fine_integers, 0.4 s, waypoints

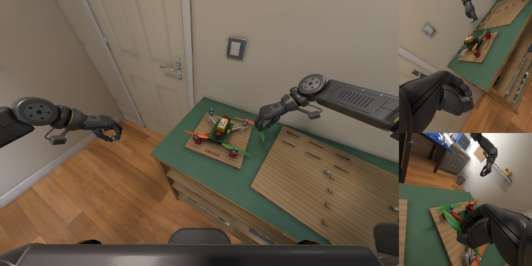R 498 -258 158, 1 5 -100, -4 100 5, 9, tips 13 28 104, 20 51 105, 5 50 105, -9 36 47, -18 35 43. L 432 319 173, 1 0 -100, -63 78 0, 10, tips 12 -29 105, 20 -50 105, 5 -52 105, -8 -36 47, -18 -35 43. Base. Head 0 50. Camera 130 0 563, 64 0 -77, 0 -100 0
49826,-25771,15755,-692,31331,758,943,1334,2841,10439,2031,5132,10516,540,4956,10467,-858,3582,4692,-1798,3463,4291,43239,31892,17257,-10434,29570,-7,957,1207,-2857,10457,1995,-4962,10510,491,-5184,10466,-828,-3633,4728,-1793,-3532,4320,0,0,0,16,8709

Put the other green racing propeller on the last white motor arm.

53819,-21765,15755,5597,30794,686,0,1335,3841,10139,1925,4624,10373,498,4529,10287,-792,3455,4811,-1762,3462,4296,43214,31989,17307,-10289,29660,-94,0,1223,-3653,10239,1927,-4634,10405,493,-4758,10244,-833,-3635,4708,-1759,-3532,4342,-3,-13,1,13,8708
